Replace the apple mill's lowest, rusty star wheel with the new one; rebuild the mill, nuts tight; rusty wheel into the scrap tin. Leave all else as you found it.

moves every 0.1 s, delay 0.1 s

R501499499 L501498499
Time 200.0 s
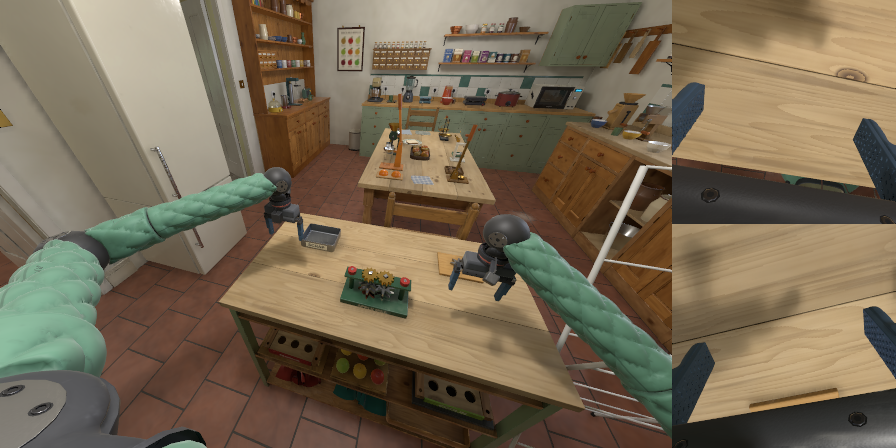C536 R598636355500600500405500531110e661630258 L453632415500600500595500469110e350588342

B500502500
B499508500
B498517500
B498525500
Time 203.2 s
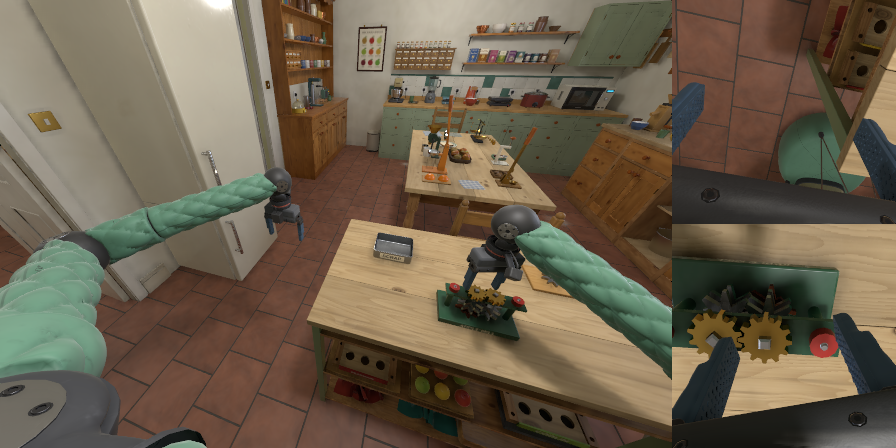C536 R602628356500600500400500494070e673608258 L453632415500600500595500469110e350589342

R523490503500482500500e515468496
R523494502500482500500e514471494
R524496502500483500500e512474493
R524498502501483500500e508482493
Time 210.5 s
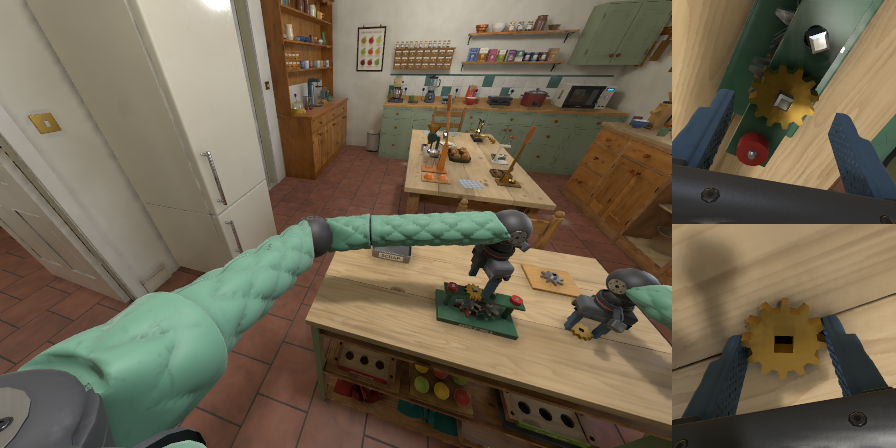C536 R688673347500600500409500542055e685594222 L606639364500600500497500400070e480597372

hold
hold
L499498499
hold
L499505499
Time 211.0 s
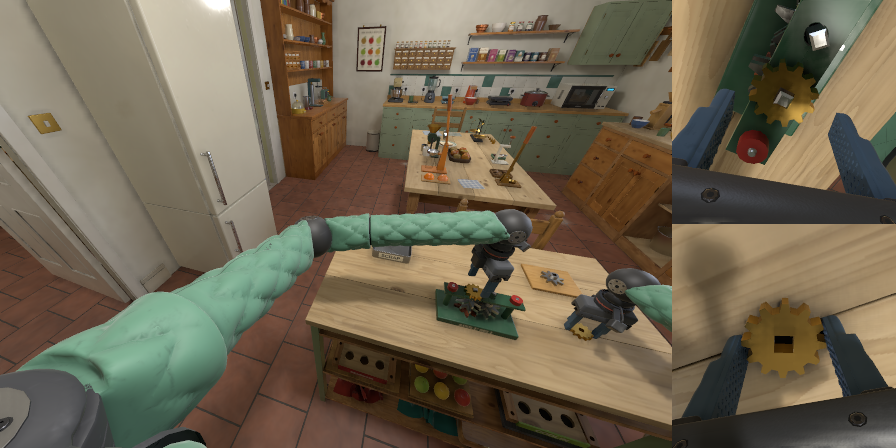C536 R688673347500600500409500542055e685594222 L605639364500600500497500400070e479597372

L499514499
L499519499
L499519499
L499511499
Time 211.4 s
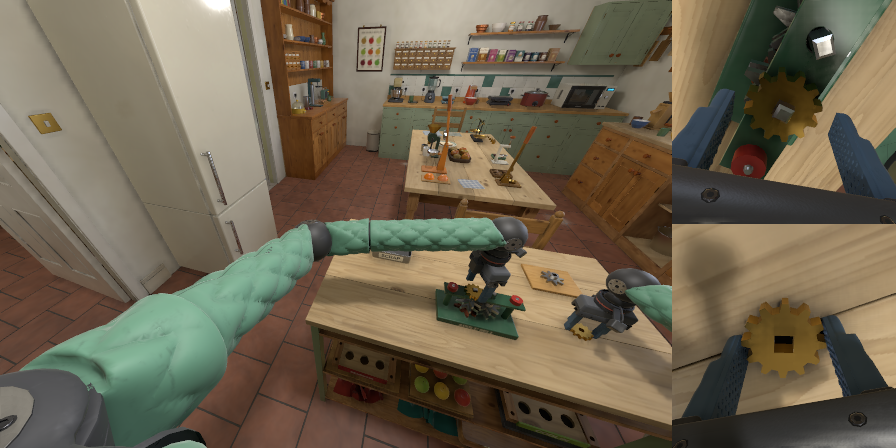C536 R688673347500600500409500542055e685594222 L605646364500600500497500400070e479601371

L499503499
hold
hold
R499497499
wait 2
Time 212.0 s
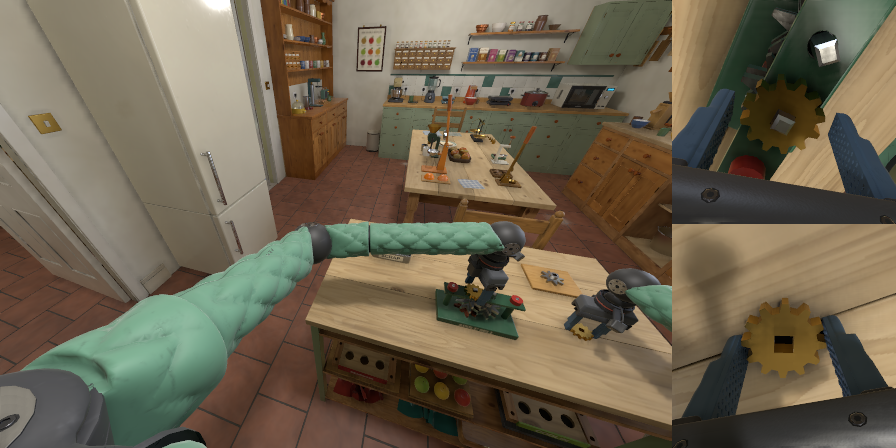C536 R688673347500600500409500542055e685594221 L605648364500600500497500400070e479602370

hold
R499498500500500500515 L499498499500500500460
L499498499500500500460
L499498499500500500460
R498498499 L499498499500500500460
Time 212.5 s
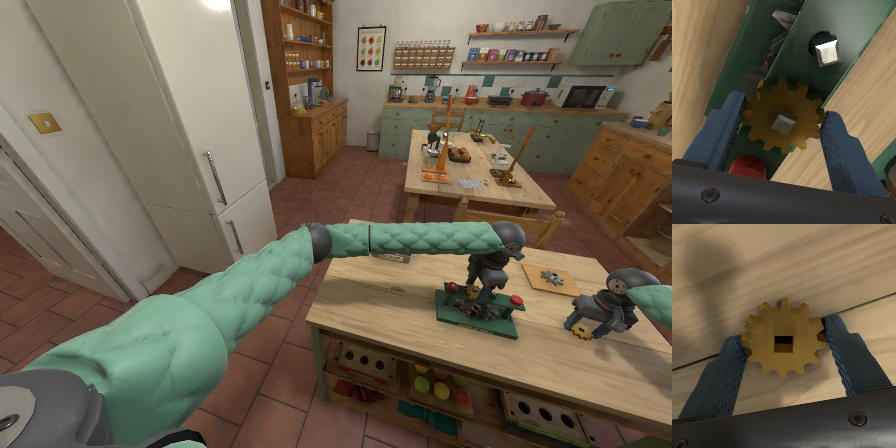C536 R688673347500600500409500542070e685594221 L605647364500600500497500400055e479601370

L499498499500500500490
R499494499 L498489499500500500490
R499488500 L498475499500500500490
R496479500500505500500 L491468502500505500500
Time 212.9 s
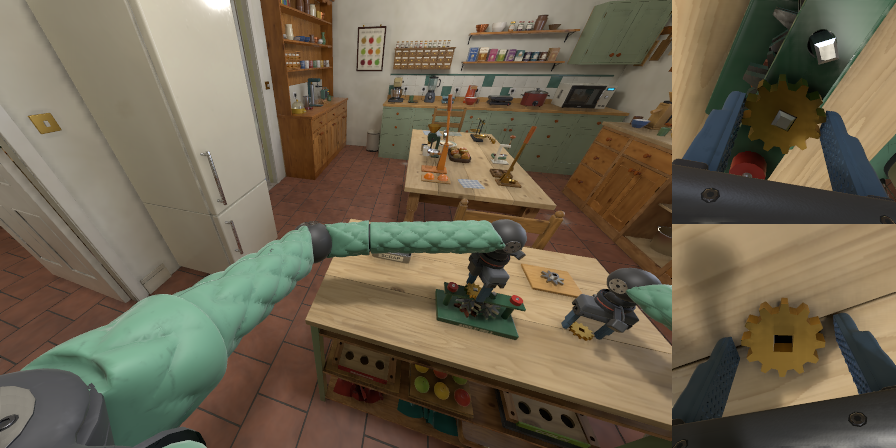C536 R688671347500600500409500542070e685593221 L605643364500600500497500400055e479600371

R492470500500513500500 L480470506500513500500
R485466501500518500500 L466481512500518500500
R479466503500519500500 L456493517500519500500
R474468505500520500500 L449505520500520500500
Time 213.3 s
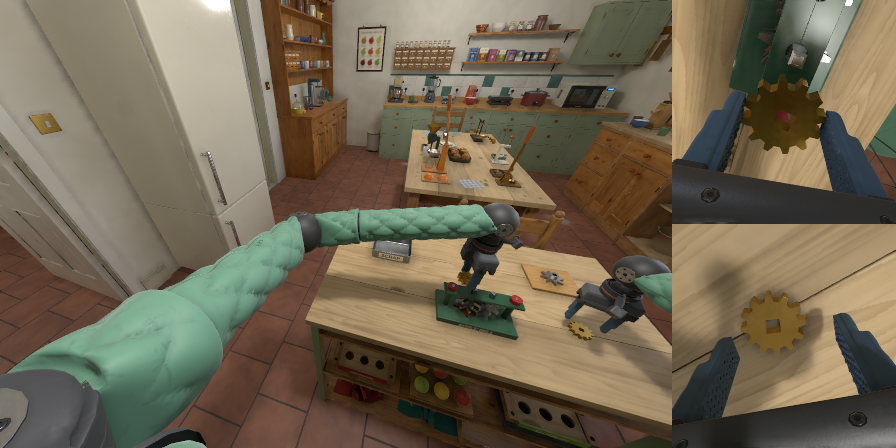C536 R683659348500600501422500562070e686591221 L593635369500600500474500404055e467595376

R470472505500520500500 L449511519499520500500e456501507
R469477504500520500500 L452515517499520500500e457501505
R467478504500520500500 L452517518500520500500e457502503
R466480504500520500500 L453521517500519500500e459505500
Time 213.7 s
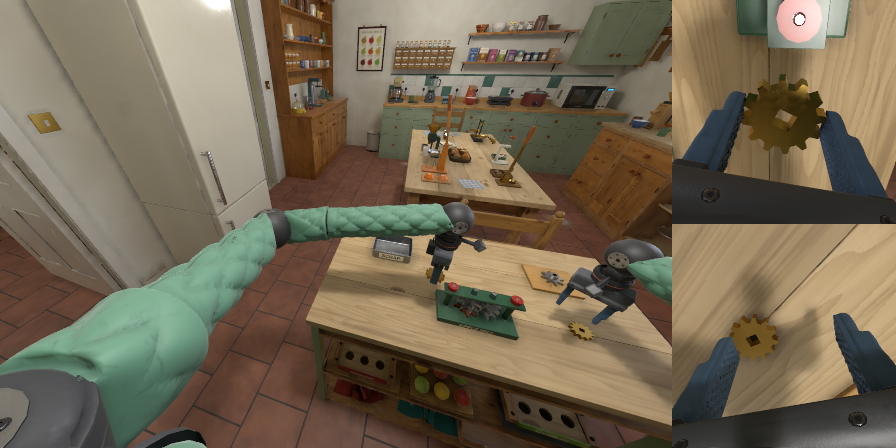C536 R670648350500600500444500583070e686591223 L572642377500600500446500416055e445595378

R465481505500519500500 L455522517500519500500e461503499
R464483505500519501500 L456525515500519500500
R463485505500519501500 L458528515500519500500
R462486505500520500500e494508523 L460533514500520500500
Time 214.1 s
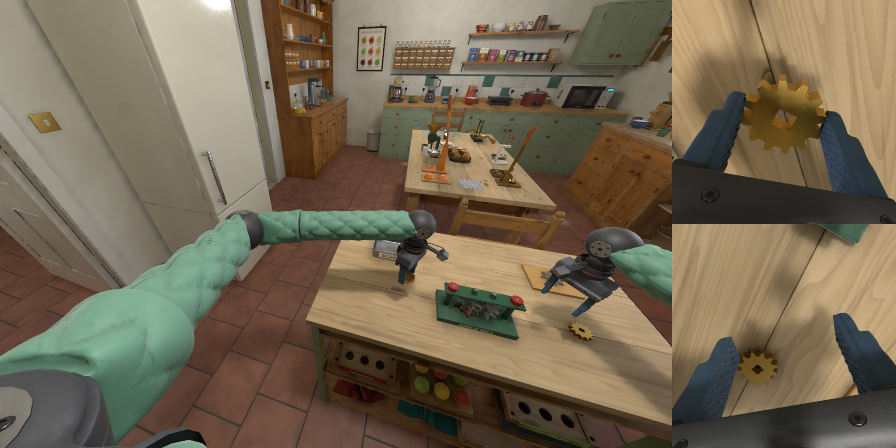C536 R655641352500600501470499595070e685593229 L554654384500600499424500435055e427597377

R463488505500520500500 L465537513500520500500
R462490506500520500500 L474536510501520500500
R462493505500520500500 L484532505501520500500
R469497504500520500500 L493521502500514500500
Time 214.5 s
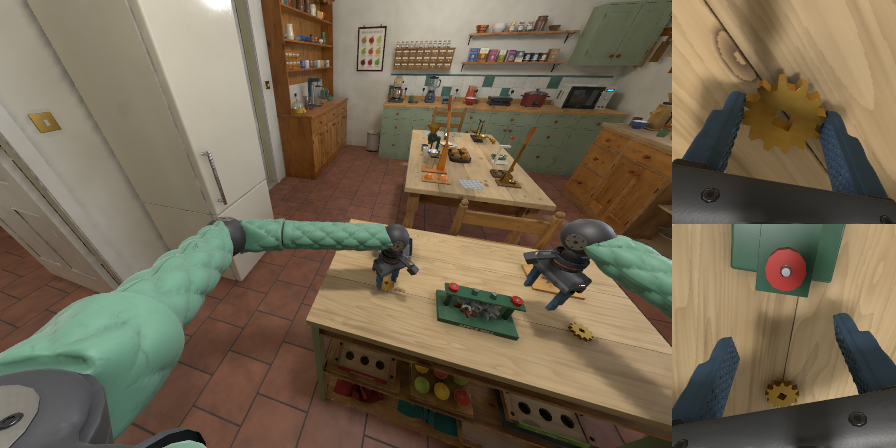C536 R640638355500600500499500600070e683597236 L543670388500600500408500460055e418601374

R479503502500520500500 L497511500500506500500
R487504501500514501500 L499504499
R494501500500506501500
L499499498500500500500
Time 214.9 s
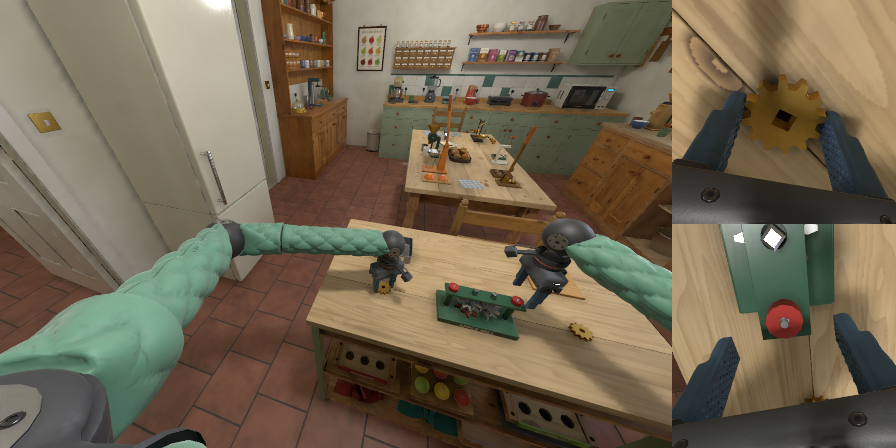C536 R634639355500600500520500598070e681600239 L542673389500600500406500465055e417602374

hold
L499498499
L499498500
hold
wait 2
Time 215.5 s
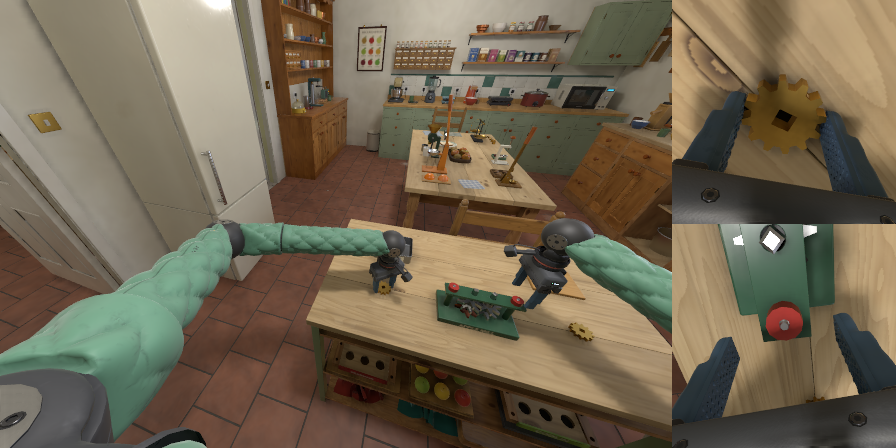C536 R634639355500600500520500598070e681600239 L542673389500600500406500465055e417602374

L499499499500500500515
hold
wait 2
L499498500
L499493500
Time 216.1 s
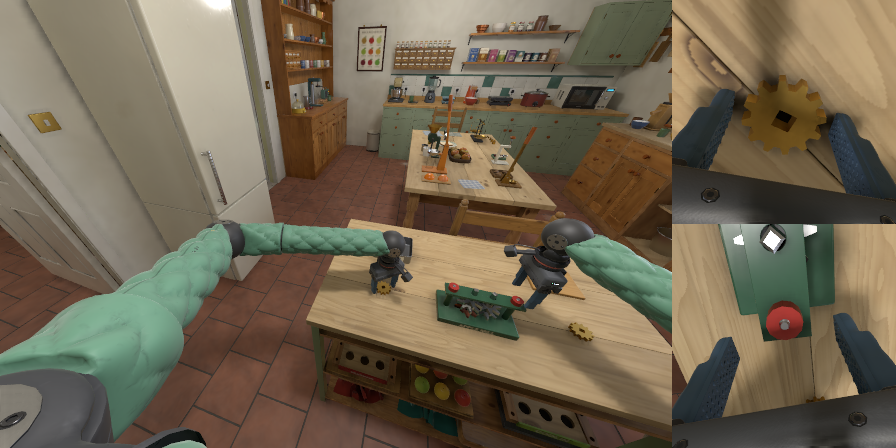C536 R634639355500600500520500598070e681600239 L542673389500600500406500465070e418602374

L499487499
L503475497500507500500
L509463495500515500500
L518457492500519500500
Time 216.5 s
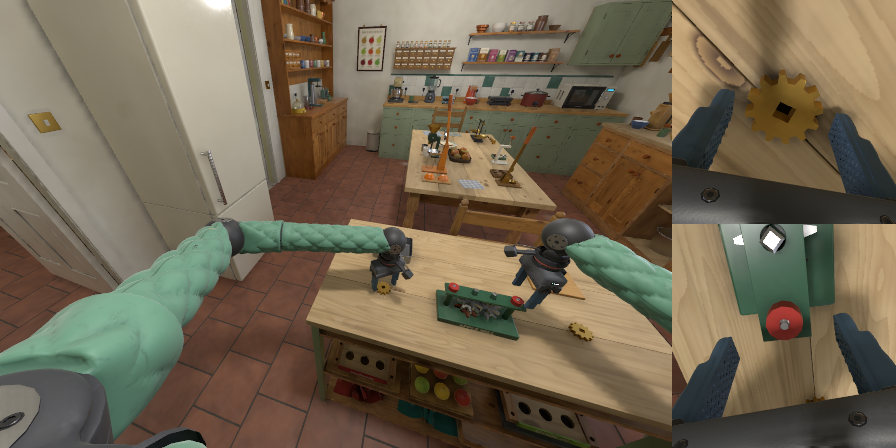C536 R634639355500600500520500598070e682600239 L544664388500600500403500475070e419597376

L526461488500520500500
L532466486500520500500
L534471485500519500500
L537473484500519500500e541487506
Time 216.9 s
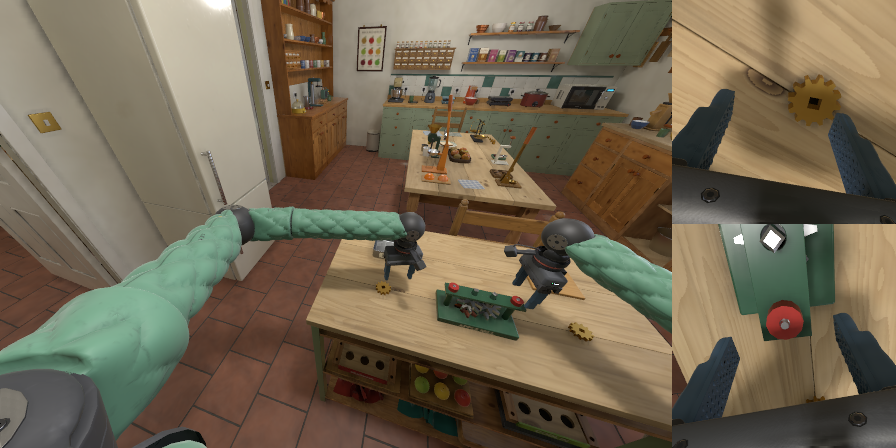C536 R634640355500600500520500598070e681600239 L556651383500600500400500502070e431590379

L538476483500519499500e543486505
L540479482500520499500
L539482482500520500500
L542484481500520500500
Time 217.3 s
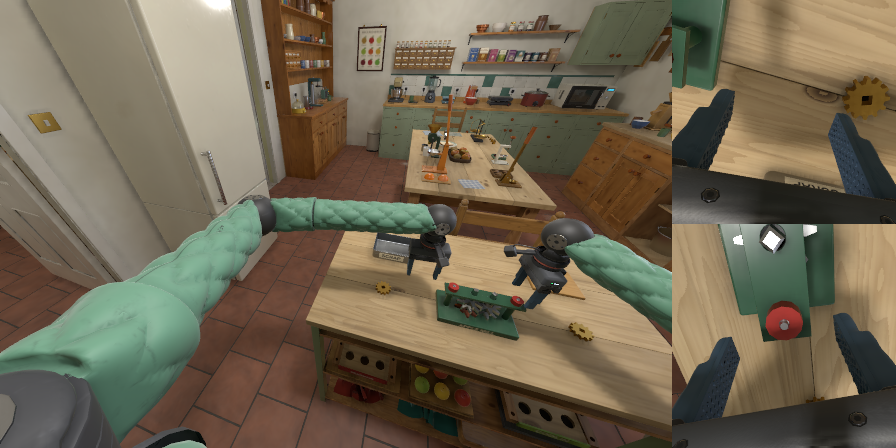C536 R634639355500600500520500598070e681600239 L573641376500600500405500531070e449584381

L541488482500519500500
L534495485500519499500
L524502489500519499500
L512503493500513499500
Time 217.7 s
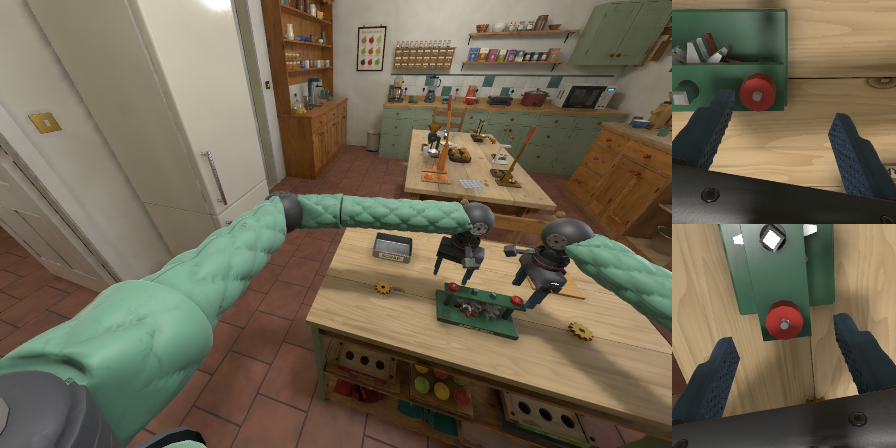C536 R633640356499600500520500598070e680600239 L589638370500600500418500557070e463583380

L503501497
hold
hold
R499502499500505499472 L499503499500507500472
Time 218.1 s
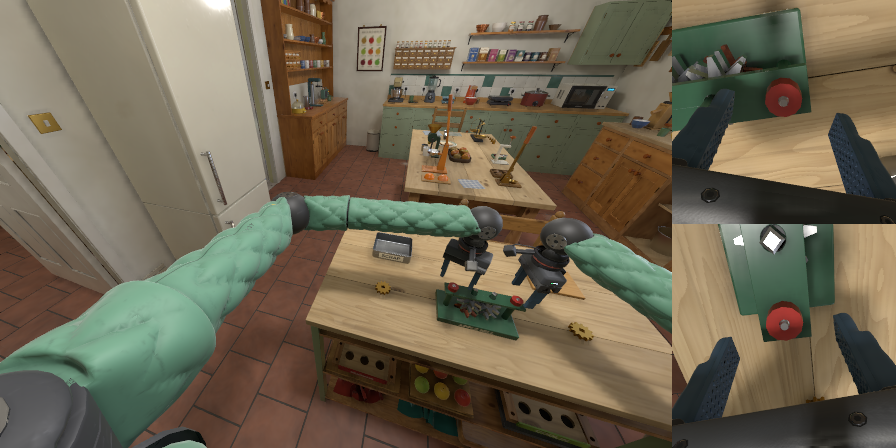C536 R633639356500600500520500598070e681600239 L591639368500600500422500563070e465583379

R499508500500509499500 L500509499501512500500
R499517500500507500500 L500517500501509500500
R499522500 L499521500
R499514499 L498515499
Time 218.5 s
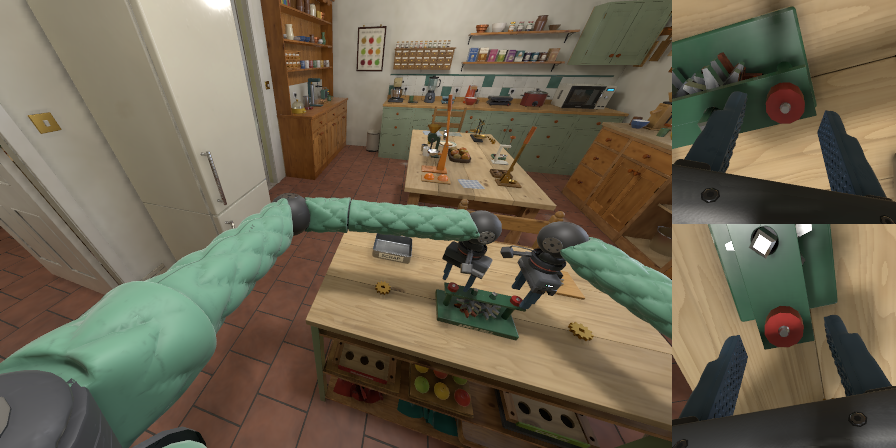C536 R633645356500600500528500596042e680603239 L591645369500600500430500572042e465586379

R498504499
hold
L499498499
hold
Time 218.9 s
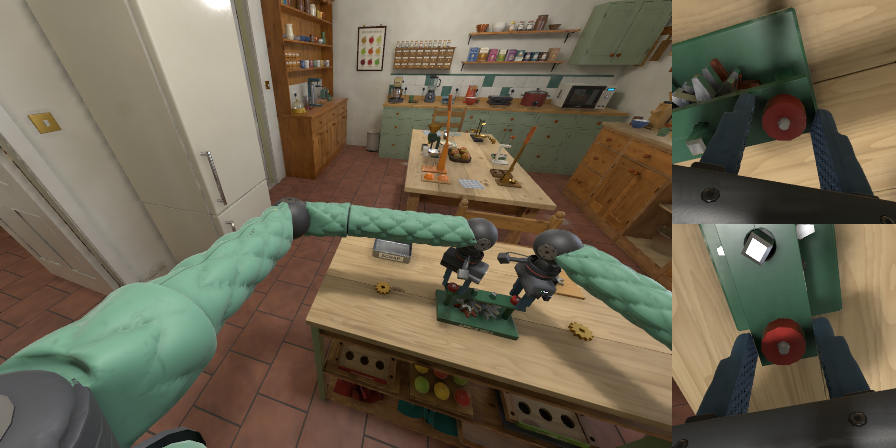C536 R633648356500600500528500596042e680604239 L591648368500600500430500572042e465587378

hold
hold
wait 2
R498497500
hold
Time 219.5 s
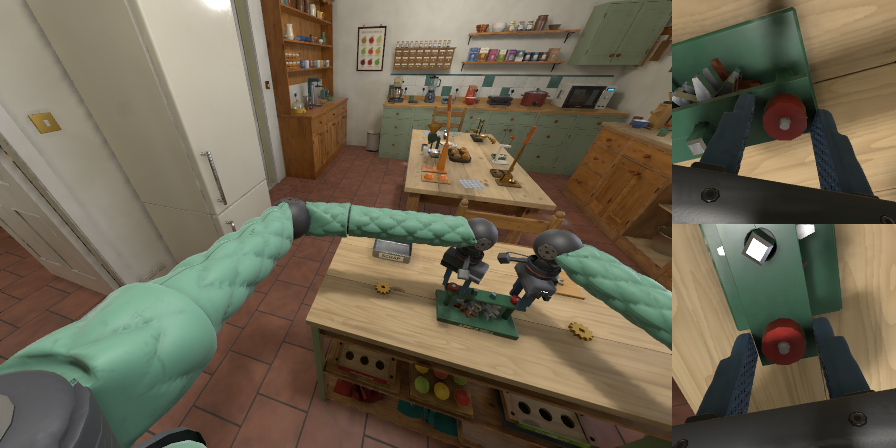C536 R633648356500600500528500596042e679604239 L591648368500600500430500572042e465587378

hold
hold
R499498499500500500460 L499498499500500500460
R499498499500500500460 L499498499500500500460
R499498499500500500460 L498498499500500500460
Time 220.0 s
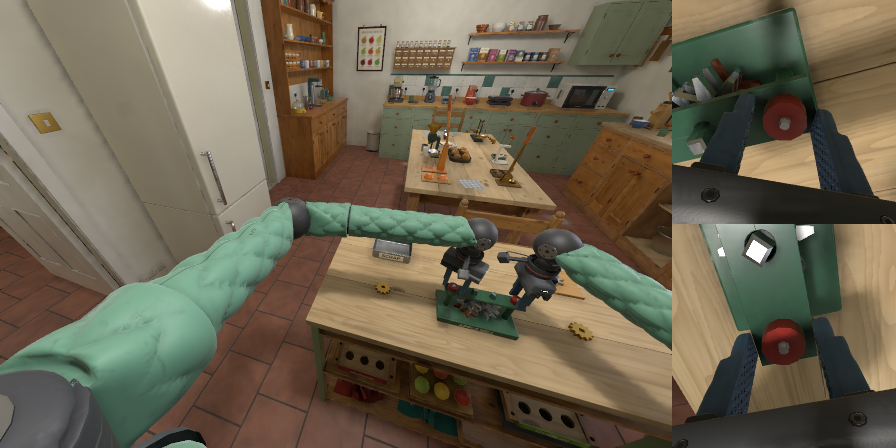C536 R633648356500600500528500596030e680604239 L591648368500600500430500572039e465587378

R499498500500500500471 L498499500500500500461
L499499499
hold
R499498500500489500500 L499499499500489500500e506503498
R499498500500468500500 L499499499500468500500
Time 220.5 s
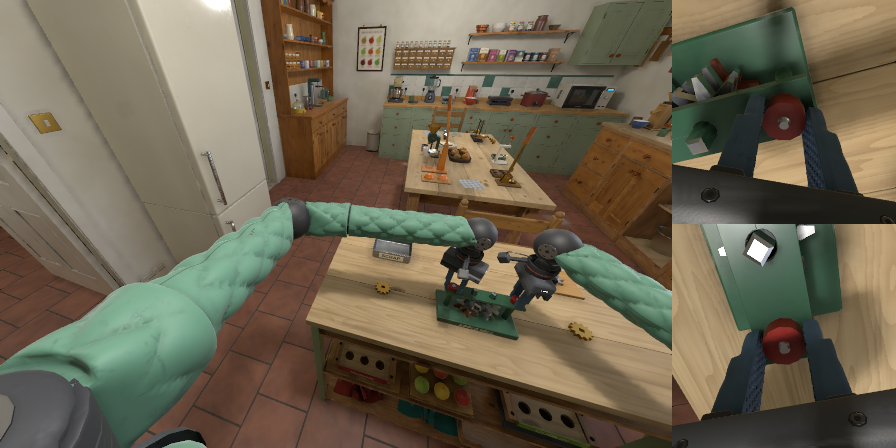C536 R633648356500600500527500596029e680604239 L591648369500600500429500571029e465587378

R499498500500452500500 L499499499500452500500
R499498500500447500500 L499499499500448499500e504513496
R499498500500446500500 L499499499500447499500
R499498500500447500500e502491506 L499499499500447500500
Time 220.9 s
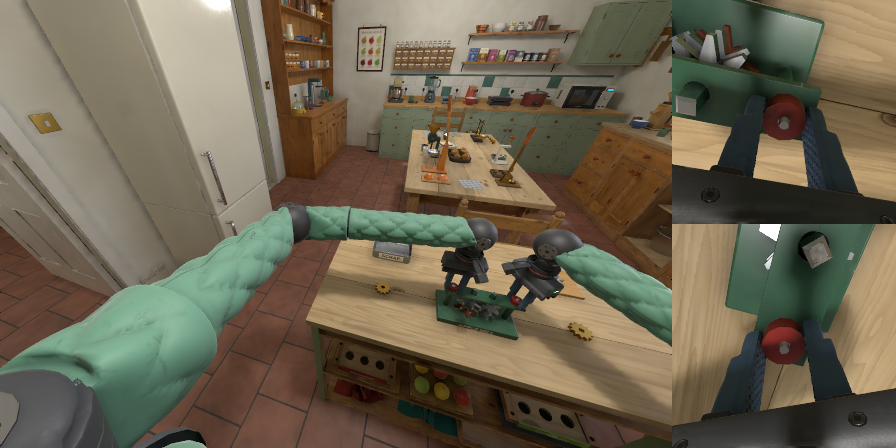C536 R633648356500600500459500591029e681600239 L591648369500600500400500509029e465591377

R499498500500447500500 L499499499500448500500
R499498500500446500500 L499499499500446499500
R499498500500447500500 L499498499500447499500
R498498500500446500500 L499498499500447499500
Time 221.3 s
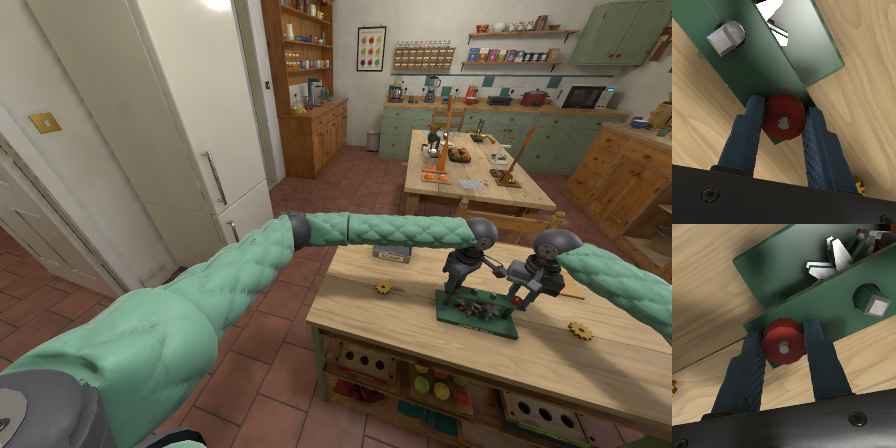C536 R633647356500600500407500536029e682596240 L591648369500600500424500435029e465598375

R498498500500447500500 L499498499500448499500e505517493
R498498500500446500500e501493506 L499498499500446499500
R498498500500447500500 L499498499500448499500
R498498500500446500500 L499498499500447499500
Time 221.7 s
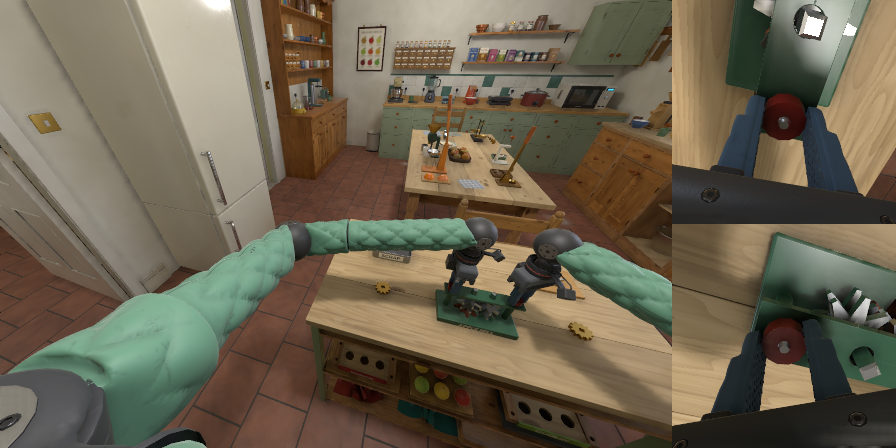C536 R633647356500600500413500450029e683593240 L591647369500600500501500400029e465605372

R498498500500446500500 L499498499500447500500
R498498500500447500500 L499498499500448500500e506518490
R498498500500447500500 L499498499500447499500
R498498500500446500500 L499498499500447499500
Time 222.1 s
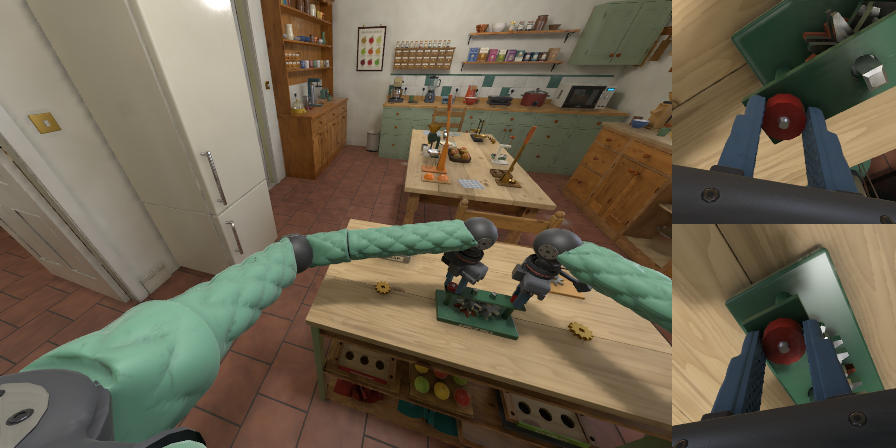C536 R633647356500600500465500406029e683591240 L591648369500600500565500424029e466614368

R498498500500447500500e500495506 L499498499500448500500
R498498500500446500500 L499498499500446500500
R498498500500447500500 L499498499500448500500
R498498500500446500500 L499498499500447500500e511522484
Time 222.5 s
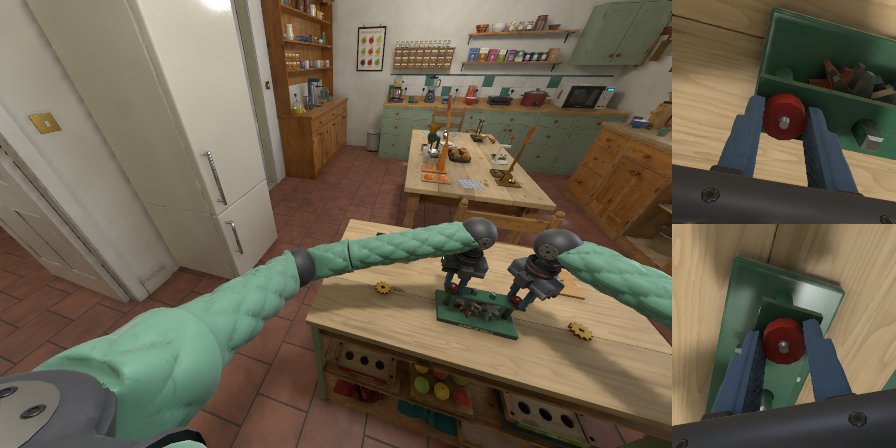C536 R633647356500600500541500409029e684588240 L591648369500600500600500492029e469624362

R498498499500446500500 L499498499500446499500
R498498499500448500500 L499498499500448499500
R498498499500447500500e500495507 L499498499500448500500e514522480
R498498499500447500500 L499498499500447500500
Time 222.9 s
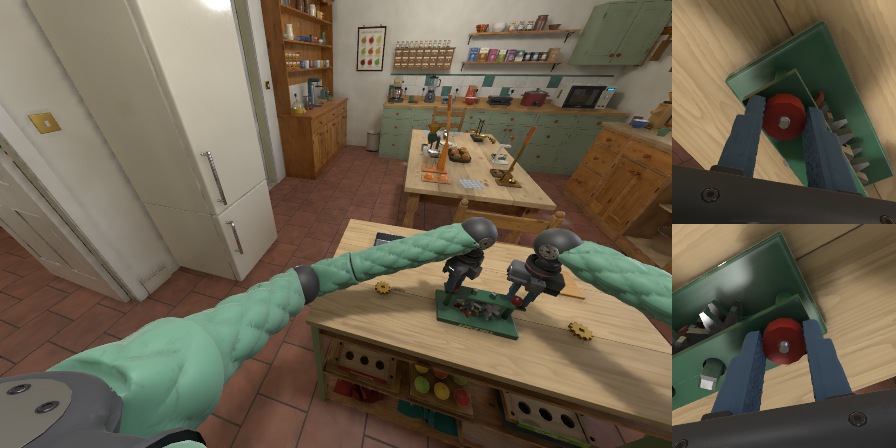C536 R633647356500600500594500466029e685585240 L591647369500600500576500565029e472634354

R498498499500459500500 L499499499500458499500
R498498499500480500500 L499499499500480499500
L499499499500495500500
hold
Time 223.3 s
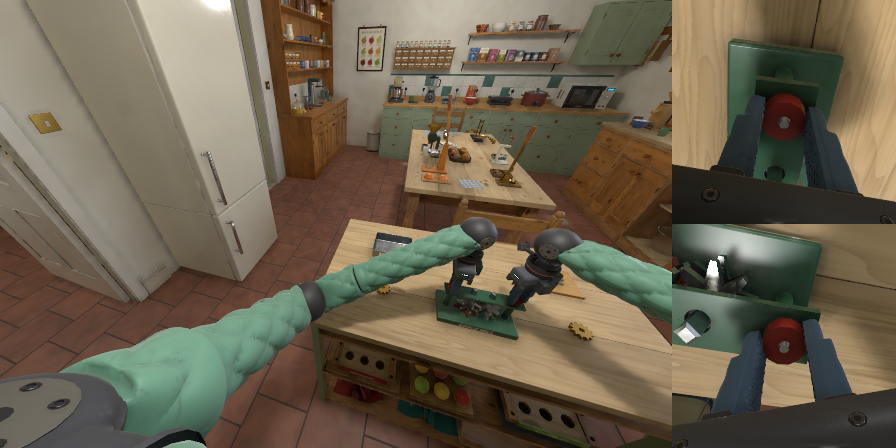C536 R633647356500600500599500513029e685584241 L591647369500600500537500593029e475639349

hold
R498498499500500500510 L499499499500500500510e502494504
R498498499500500500508 L499499499500500500508e500491507
Le500491506
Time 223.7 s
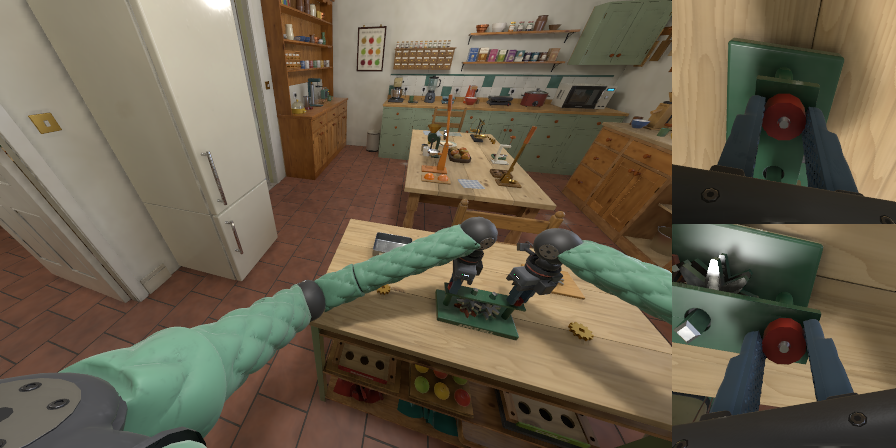C536 R633647356500600500599500513039e685584241 L591647369500600500537500593034e474638351

hold
R499498500500512499500 L499498500500511500500e498487511
R499498500500531499500 L499498499500531500500
R499498500500545500500 L498497500500546500500e493474521
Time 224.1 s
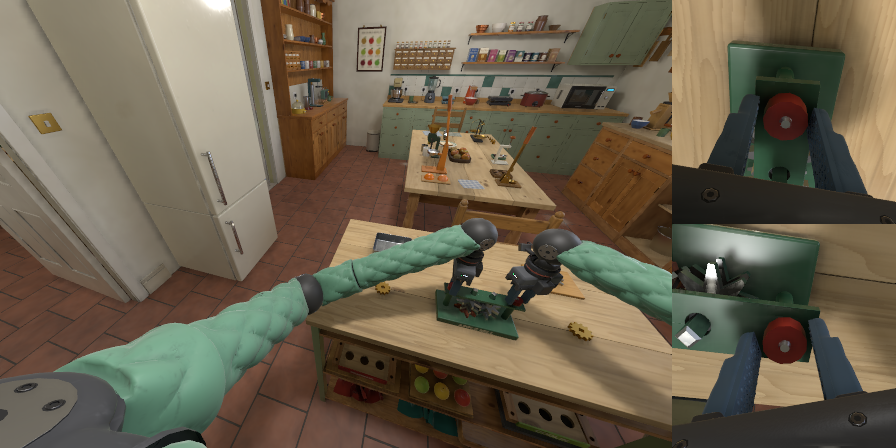C536 R633647356500600500600500492037e685585241 L591648369500600500556500583037e472633356

R499498499500551500500 L498498499500551500500
R498498499500553500500 L498498500500552499500
R498498499500554500500 L499498499499554499500e497474517
R499498499500555500500e498506503 L499498500499555500500
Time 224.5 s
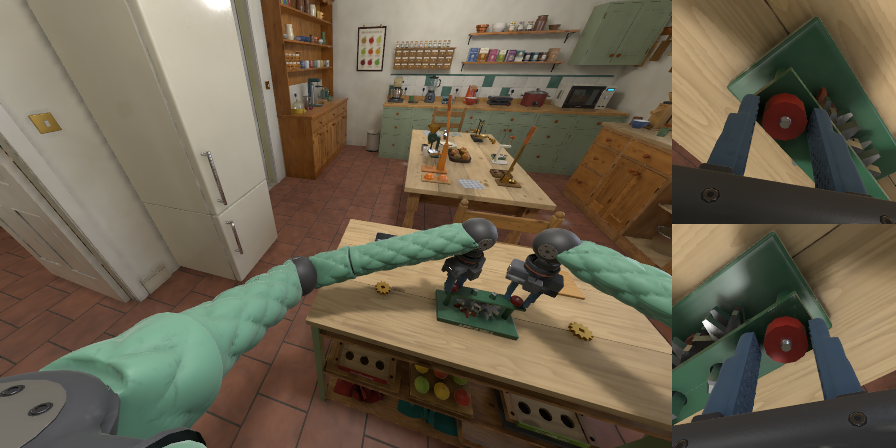C536 R633647356500600500565500424037e684588241 L591648368500600500598500520037e468622363

R500499499500555500500 L499497500500555500500
R499498499500555500500 L499498499500555500500
R499498499500554500500 L499498499500554500500
R499498500500555499500 L499498499500554500500
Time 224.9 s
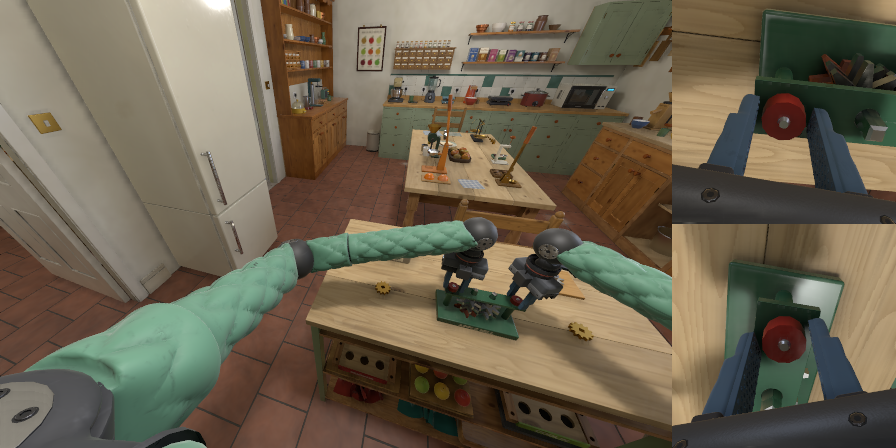C536 R633647356500600500480500402037e684590240 L591647369500600500576500435037e466613369

R499499499500555499500e497507505 L499498499500555500500e501479509
R498498499500555500500 L499498499500555500500
R499497499501554500500 L498498499500554500500
R499499499500554500500 L499499499499554500500
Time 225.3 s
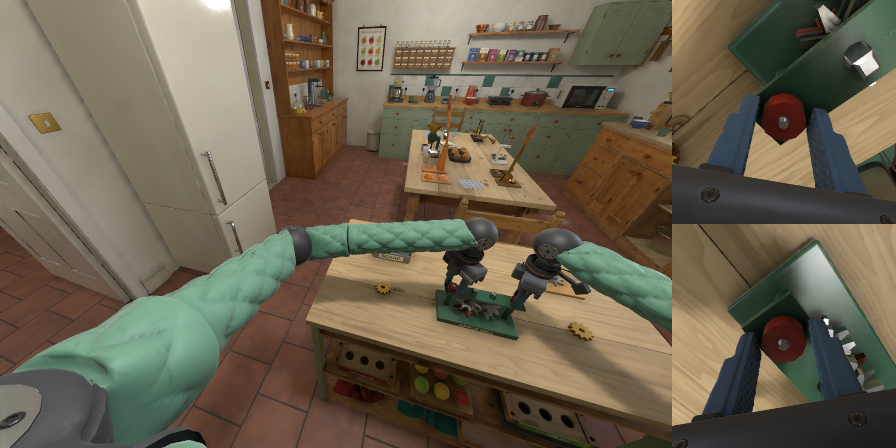C536 R633647356500600500421500439037e683592240 L591648368500600500515500401037e465604373

R498499499500554500500 L499498500500554500500e503482506
R498498500500554500500 L499498500500554500500
R499498500500555500500e496508505 L499498500500555500500
R499498500500555500500 L499498499500555500500
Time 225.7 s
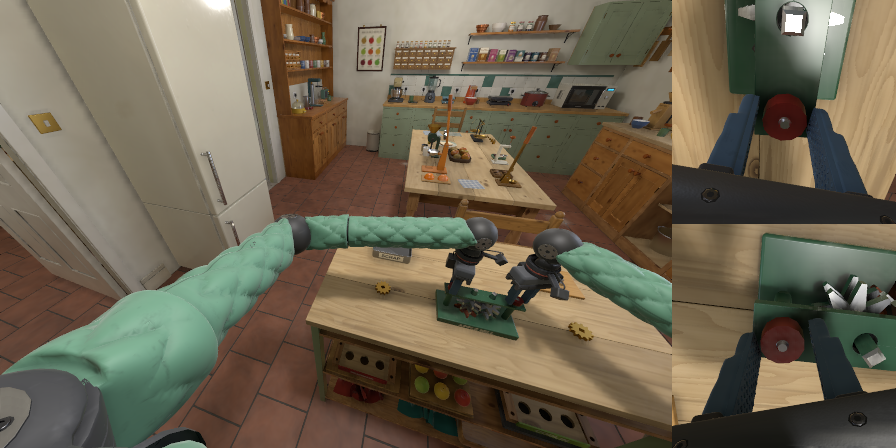C536 R633647356500600500401500515037e682596239 L591648369500600500438500421037e465596376

R499498499500554500500 L499498499500554499500
R498499499500553500500 L498498498500553500500
R499498499500554500500 L498498499500554500500e505486503
R499498499500547499500 L499498499500547500500
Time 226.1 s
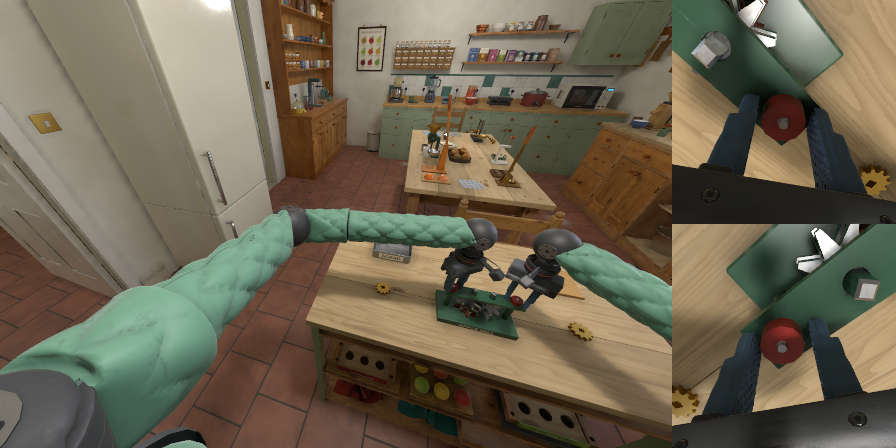C536 R633647356500600500442500582037e681600239 L591648368500600500401500490037e465590378

R499499499500525499500 L499499499500525500500
hold
R499498499500501500500
L499498500500500500500
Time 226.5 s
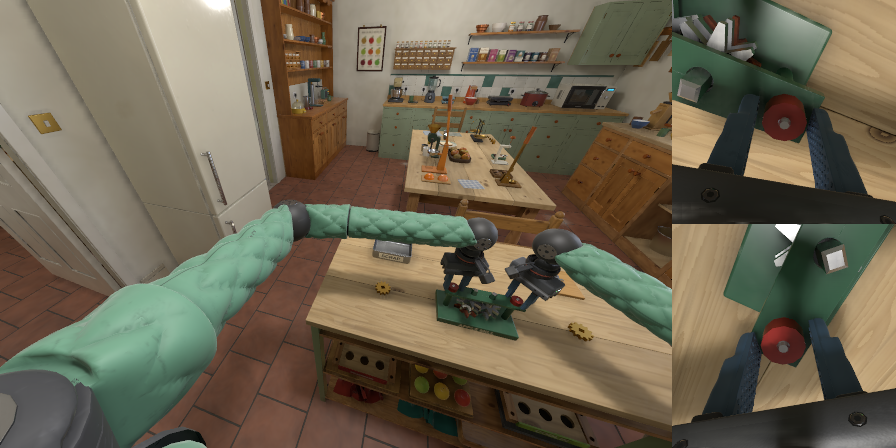C536 R633648356500600500462500593037e681601239 L591648368500600500401500512037e465588378

hold
hold
R498498500501500500463 L498499499500500499463
hold
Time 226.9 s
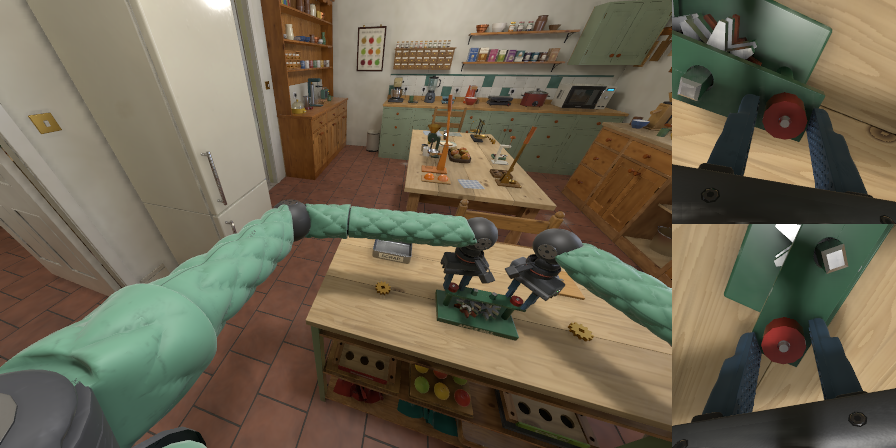C536 R633647356500600500462500593037e681601239 L591648369500600500401500512037e465588378

L499499499500500500500
L499498499
hold
L499498499
R499498500500491500500 L499498499500492500500
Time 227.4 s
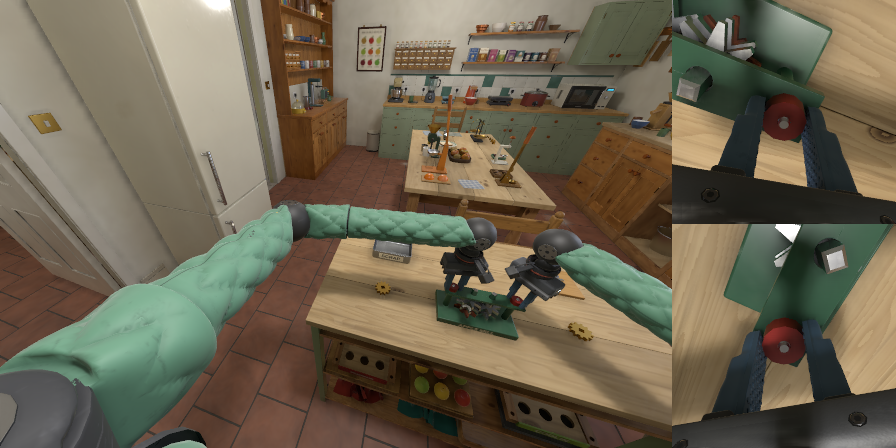C536 R633647356500600500462500593028e681601239 L591648369500600500401500512028e465588378

R499498500500470500500e501495506 L499498499500471500500
R499498500500453500500 L499498499500453500500
R499498500500447500500 L499498499500447500500e506514495
R499498500500445500500 L499498499500445500500
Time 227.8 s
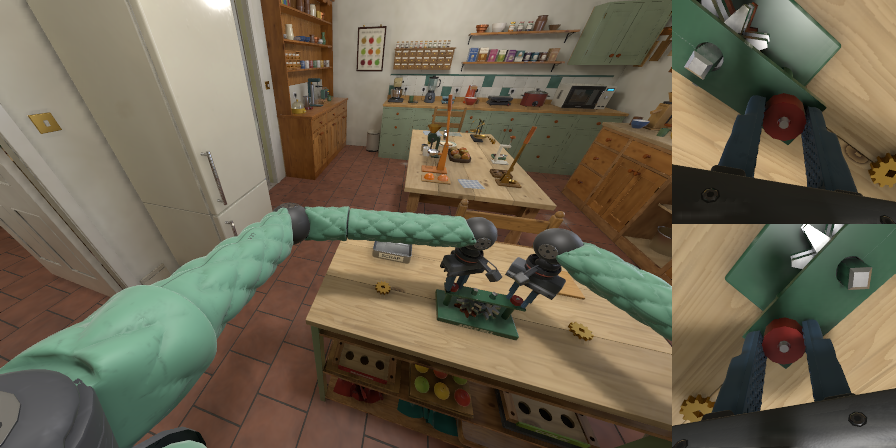C536 R633647356500600500424500565028e682597239 L591647369500600500406500466028e464592377

R499498500500444500500 L499498499500444500500
R498498500500446500500 L499498499500446500500
R498498500500446500500e500494507 L499498499500446500500e506516493
R498498500500444500500 L499498499500446500500
